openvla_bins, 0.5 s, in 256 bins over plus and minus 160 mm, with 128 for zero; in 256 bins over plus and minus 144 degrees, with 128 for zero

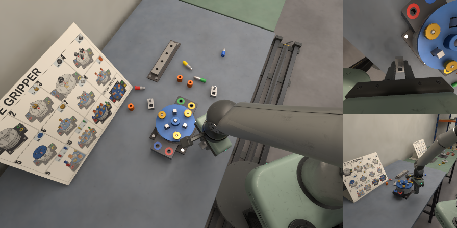R 114 94 631, -1 39 92, -49 -80 34, 21. Base. Camera 686, 1 -39 -92

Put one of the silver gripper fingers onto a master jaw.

55 84 83 128 127 126 1 128 128 128
